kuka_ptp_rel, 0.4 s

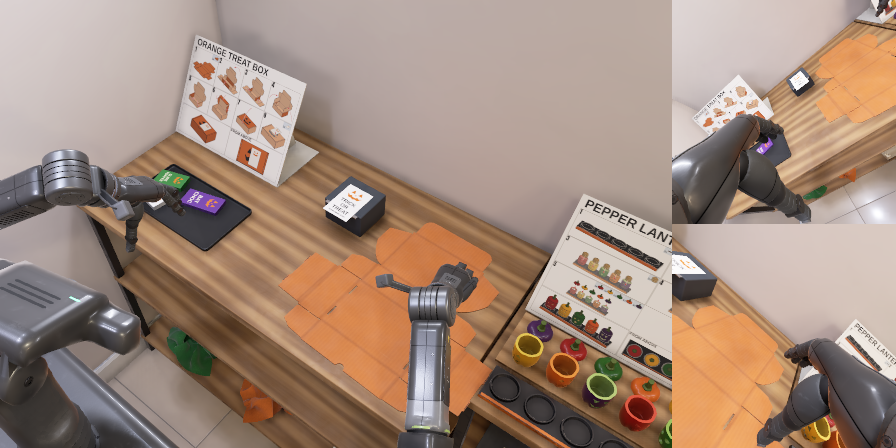R joints 50 16 -38 74 21 -62 25, 665 -126 962, 22 4 -97, 96 14 23, 96, tips 15 -12 123, 21 106 124, 4 106 125, -13 107 122, -28 104 102. L joints 30 83 -4 133 77 -86 44, 354 340 1140, 0 0 -100, -100 0 0, 96, tips 15 12 123, 21 -106 124, 4 -106 125, -13 -107 122, -28 -104 102. Torso joints 359. Base. Camera -27 -389 1958, 53 42 -74, 61 -79 -1

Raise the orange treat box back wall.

R: PTP_REL {A1 -0.91, A2 0.67, A3 1.49, A4 -1.54, A5 -0.12, A6 -11.67, A7 5.89}
L: PTP_REL {A1 -0.06, A2 0.03, A3 0.03, A4 -0.02, A5 0.01, A6 0.05, A7 -0.02}
